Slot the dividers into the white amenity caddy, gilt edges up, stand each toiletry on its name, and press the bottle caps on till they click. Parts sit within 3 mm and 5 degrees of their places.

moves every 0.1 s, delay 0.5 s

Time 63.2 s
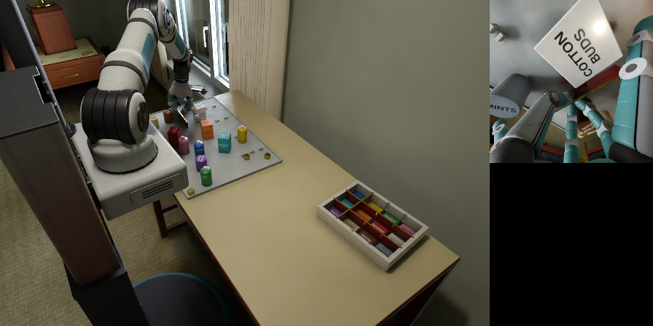C540 R426689565486599492415484449005t500495646i615462627m507511646r493511646l383462625e432567487

R510459489501501499500
R522457478501504499500
R535461466501507499500
R544472458500509499500
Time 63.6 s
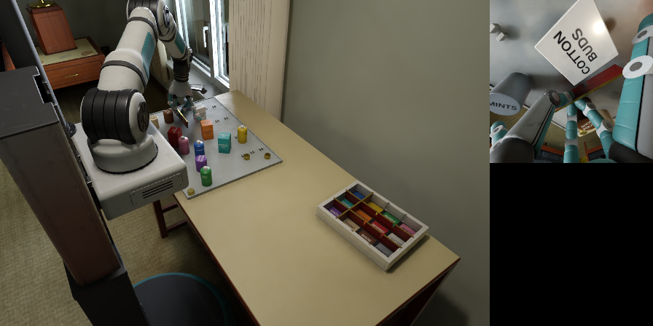C540 R426687565486599492415484449005t500495646i617462625m507511646r493511646l382462624e432566487

R548483454500510499500
R550493453500511499500
R550497452500511499500
R550500452500512499500
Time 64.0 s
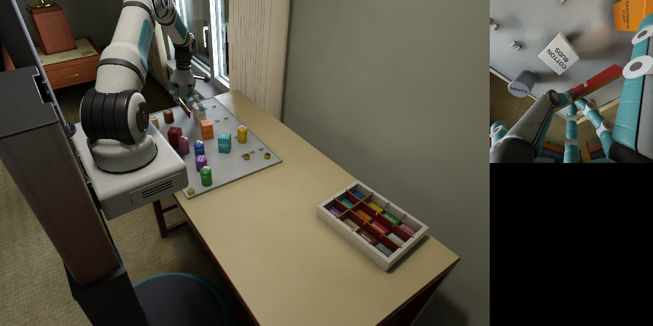C540 R433671559487599494413486452005t500495646i617462625m507511646r493511646l382462624e434552480

R549500452501513498500
R549500452501513498500
R550499452500514498500
R550500452500514498500
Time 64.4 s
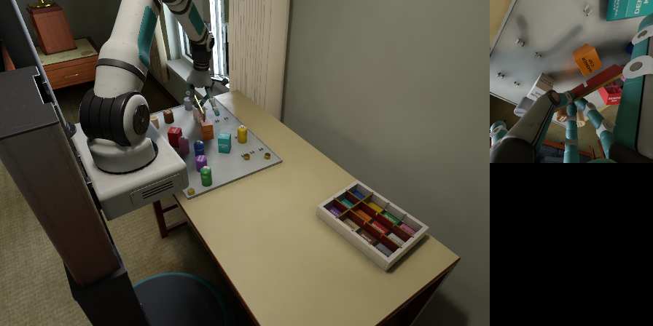C540 R457665537487599498406487468005t500495646i617462625m507511646r493511646l382462624e446533465

R550500452500514498500
R550500453500515498500
R549500453499515497500
R550500453499515497500
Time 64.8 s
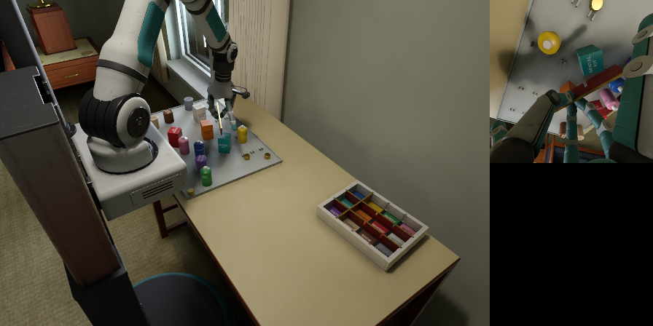C540 R479665517489599502401489488005t500495646i617462625m507511646r493511646l382462624e455527455

R550499452500515498500
R550500452500515498500
R550500453499515497500
R550500454499515497500
